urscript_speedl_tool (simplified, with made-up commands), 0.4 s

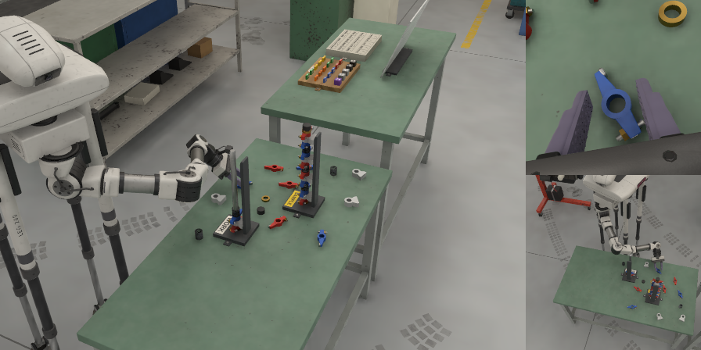R -111 1318 1832, 71 71 -2, -3 0 -100, 44. Base. Camera 1354, -1 58 82, 100 2 0

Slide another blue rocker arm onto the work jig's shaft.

speedl(in_tool([-0.021, -0.001, 0.024, 0.00, 0.00, 0.00]), a=5)
rq_move(247)
set_base([0.000, 0.000, 0.000])
